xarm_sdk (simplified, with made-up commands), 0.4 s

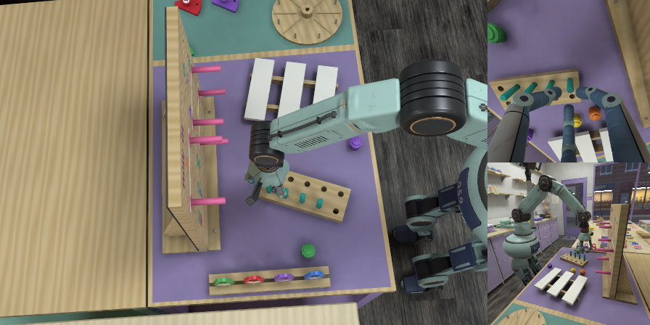R 559 -74 106, 0 0 -100, 50 -86 0, 26, tips 0 -21 147, 18 11 147, -18 11 147. Base. Camera 573 342 1368, 3 -35 -94, -100 6 -6
arm.set_servo_cartesian([558.9, -73.5, 106.1, -179.9, 0.1, 30.2])
arm.set_gripper_position(158)
arm.move_thumb(0.0, -21.3, 146.6)
arm.move_index(18.0, 10.9, 146.7)
arm.move_middle(-18.4, 10.9, 146.7)
base.move(0.0, 0.0, 0.0)

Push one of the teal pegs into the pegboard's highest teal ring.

arm.set_servo_cartesian([561.7, -75.1, 73.8, -179.5, 0.4, 29.7])
arm.set_gripper_position(156)
arm.move_thumb(0.0, -21.5, 146.7)
arm.move_index(17.7, 10.9, 146.4)
arm.move_middle(-18.1, 10.9, 146.3)
